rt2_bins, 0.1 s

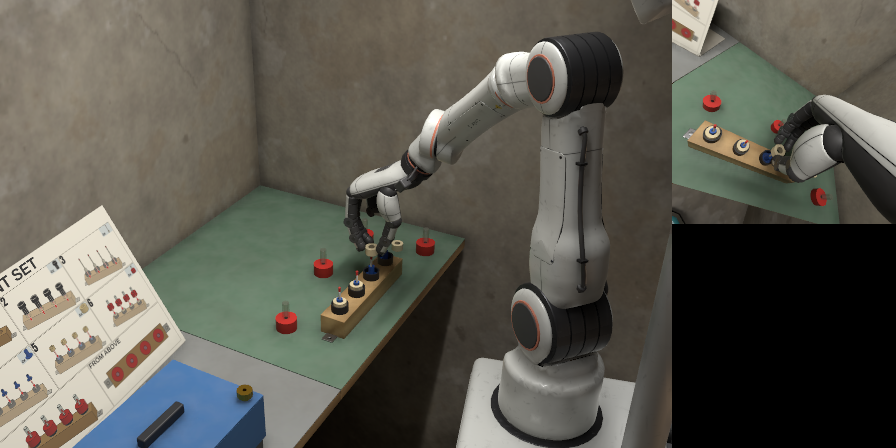R 423 -350 123, 0 0 -100, 94 -35 0, 18, tips 21 46 176, 34 87 178, 9 84 178, -14 60 83, -31 58 75. Base. Camera 115 1012 959, 24 -84 -49, -96 -27 -1

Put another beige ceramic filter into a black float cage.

0 128 128 128 128 128 128 250 128 128 128 128 128 128 128 128 128 128 128 128 128 128 128 128 128 128
